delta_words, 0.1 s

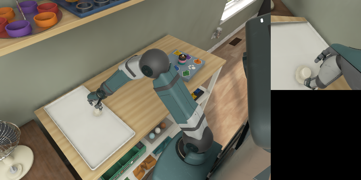R -246 835 671, 0 100 0, -82 0 57, 36, tips 15 12 124, 15 82 126, 6 44 74. Base. Camera 898, -1 72 69, 100 2 0

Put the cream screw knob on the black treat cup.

R down 6 near 1 tipaway 0 close 4t500505500i500495500m500500500 B500500500
